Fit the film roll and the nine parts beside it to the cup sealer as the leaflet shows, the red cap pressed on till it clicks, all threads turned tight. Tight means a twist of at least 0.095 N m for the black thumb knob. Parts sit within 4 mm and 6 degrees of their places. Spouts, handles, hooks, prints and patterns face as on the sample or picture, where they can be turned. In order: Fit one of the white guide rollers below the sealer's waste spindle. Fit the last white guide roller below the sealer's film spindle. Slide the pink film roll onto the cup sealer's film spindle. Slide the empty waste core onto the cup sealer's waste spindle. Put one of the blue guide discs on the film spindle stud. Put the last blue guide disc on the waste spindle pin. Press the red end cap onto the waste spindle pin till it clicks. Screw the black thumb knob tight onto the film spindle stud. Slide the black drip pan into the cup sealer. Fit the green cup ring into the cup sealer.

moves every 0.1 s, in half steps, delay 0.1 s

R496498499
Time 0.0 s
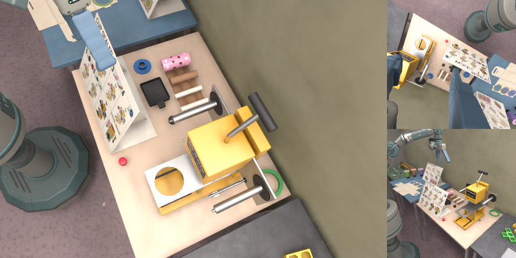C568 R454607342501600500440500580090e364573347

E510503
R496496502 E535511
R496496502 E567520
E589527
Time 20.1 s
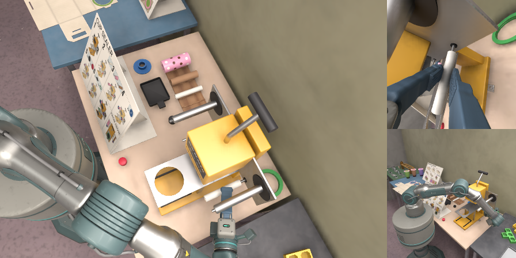C568 R543709284511530595514594469019e471630260

R508496505
R502496502
hold
hold
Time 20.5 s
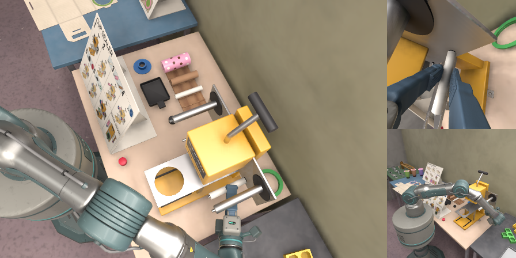C568 R546709286512530595514594469019e472632261

R498498500500500500510
R498498500500500500507
hold
R496496502
R496498500
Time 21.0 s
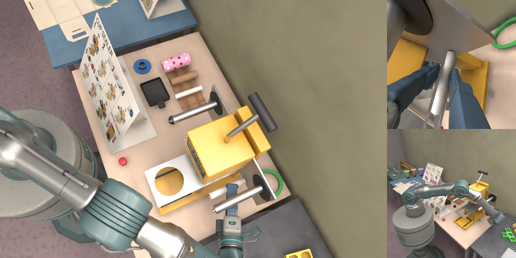C568 R546709285512530595514594469026e472633261

R498500496
R497498488
R494492476
R487486459500502500500
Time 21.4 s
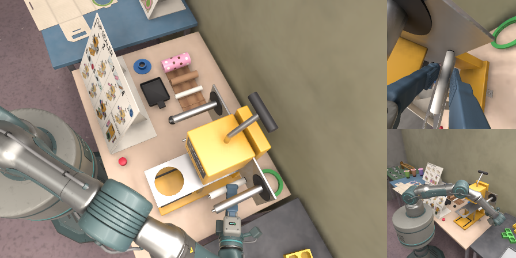C568 R546709285511530595514594469026e472633260

R480482441500504502500
R462482441503508510500
R440490453504516520500
R421494474505522528500
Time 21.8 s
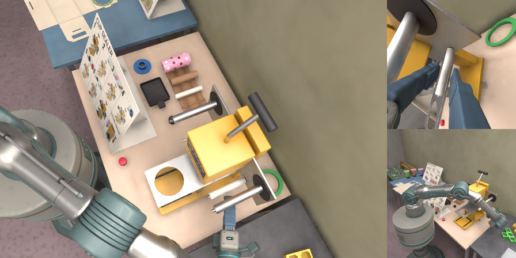C568 R543707274513530595510595469026e469632255

R414490487506524529500
R415484501506524531500
R420478516505524532500
R426470533505522532500
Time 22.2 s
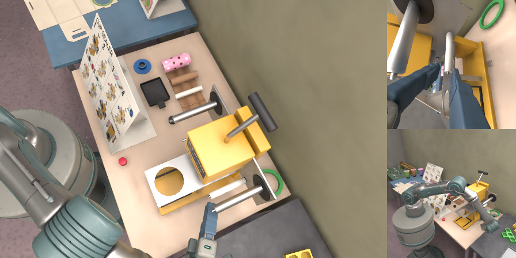C568 R527705271523529593487595473026e460618251

R430464544504522530500
R435458554503522531500
R440454562502522532500
R444454569504522531500
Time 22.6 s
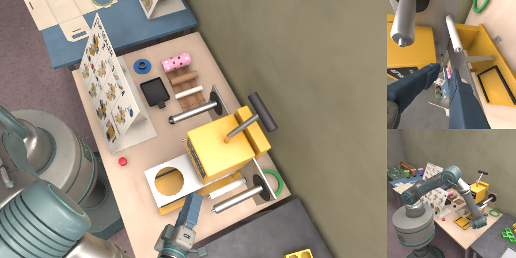C568 R513699279532532589463591481026e451600255

R450452575504522532500
R453452577505524532500
R456450581504524531500
R459452582503522530500
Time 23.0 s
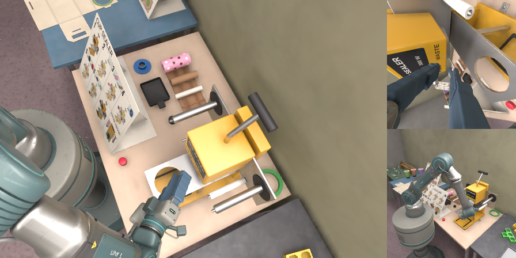C568 R503690293539538584441580491026e441583266

R462452584504522531500
R468456587504524530500
R474458589503524530500
R481462591505524529500
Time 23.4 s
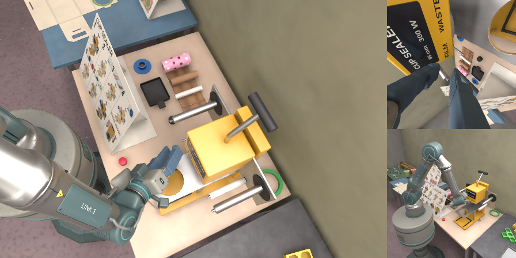C568 R496682310544545578425566505026e429569283

R488466592505524529500
R496472594504526530500
R504480594505526528500
R509492592506526527500
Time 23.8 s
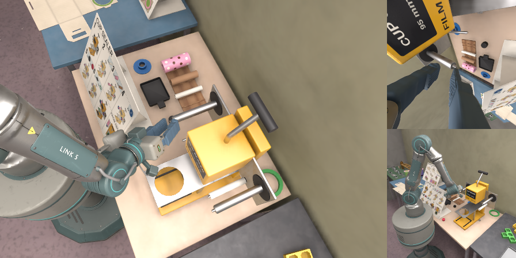C568 R494675329547553571415548521026e417561299

R514504590504526528500
R518512587502526527500
R521520585503526528500
R521532581504528528500
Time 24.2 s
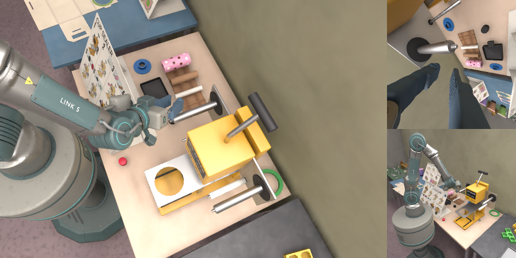C568 R497676347549560563413530538026e412559308

R525542577505528528500
R522552573503528526500
R523560568504528526500
R519570564505528527500
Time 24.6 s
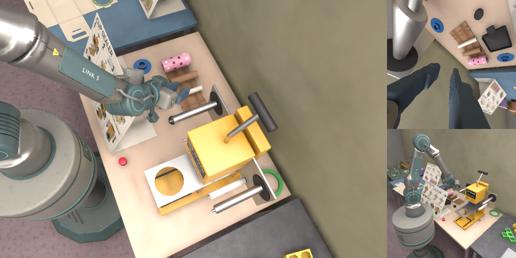C568 R502684363548568556418512556026e419561316

R517578560506526527500
R513586556505526526500
R508594553505528526500
R503600549504528525500
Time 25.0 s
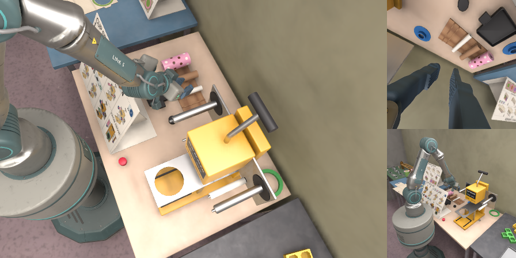C568 R505697374544574550427497569026e433569327

R500602546506528525500
R497600541506528523500
R493598537506528522500
R490582531505522518500
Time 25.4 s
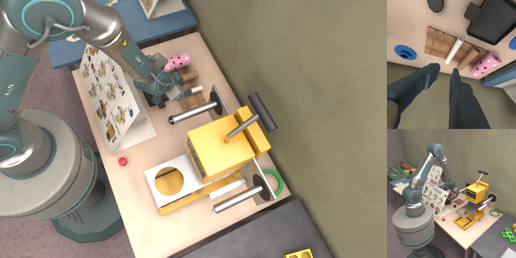C568 R507720385539581544447481582026e447581339

R492558520504516512500
R494532511502510505500
hold
hold
